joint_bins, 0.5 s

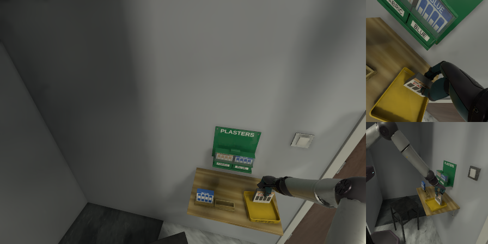R joints 20 68 19 76 22 6 -56, 697 -25 958, 0 0 -100, 96 29 0, 15, tips 15 30 125, 24 61 126, 7 60 126, -10 42 56, -22 42 51. Torso joints 885. Base. Camera 27 183 1788, 77 28 -57, 34 -94 0

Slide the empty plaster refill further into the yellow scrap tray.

130 136 131 124 125 124 125 0 128 128 128 128 128 128 128 128 128 128 128 128 128 128 128 128 128 128 128
